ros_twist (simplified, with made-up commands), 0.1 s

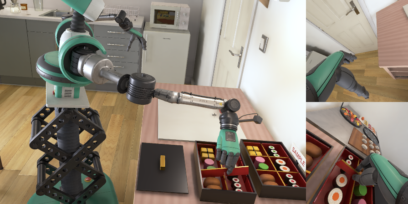R 475 -690 64, -8 -10 -99, -42 -90 12, 0, tips 14 40 125, 16 55 125, 6 45 64, -10 42 56, -22 41 52. L 423 339 211, 0 0 -100, -98 -18 0, 96, tips 15 12 123, 21 -106 124, 4 -106 125, -13 -107 122, -28 -104 102. Base. Camera -73 -1354 689, 32 85 -43, 95 -32 7

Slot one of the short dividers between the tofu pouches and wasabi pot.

right_twist: {linear: {x: -0.001, y: 0.005, z: -0.024}, angular: {x: 0.00, y: 0.00, z: 0.00}}
right_gripper: {position: 0.000}
right_thumb: {thumb_x: 0.000, thumb_y: 0.000, thumb_z: 0.000}
right_index: {index_x: 0.000, index_y: 0.000, index_z: 0.000}
right_middle: {middle_x: 0.000, middle_y: 0.000, middle_z: 0.000}
right_ring: {ring_x: 0.000, ring_y: 0.000, ring_z: 0.000}
right_little: {little_x: 0.000, little_y: 0.000, little_z: 0.000}
left_twist: {linear: {x: 0.000, y: 0.000, z: 0.000}, angular: {x: 0.00, y: 0.00, z: 0.00}}
left_gripper: {position: 0.096}
left_thumb: {thumb_x: 0.000, thumb_y: 0.000, thumb_z: 0.000}
left_index: {index_x: 0.000, index_y: 0.000, index_z: 0.000}
left_middle: {middle_x: 0.000, middle_y: 0.000, middle_z: 0.000}
left_ring: {ring_x: 0.000, ring_y: 0.000, ring_z: 0.000}
left_little: {little_x: 0.000, little_y: 0.000, little_z: 0.000}
cmd_vel: {linear: {x: 0.000, y: 0.000}, angular: {z: 0.00}}
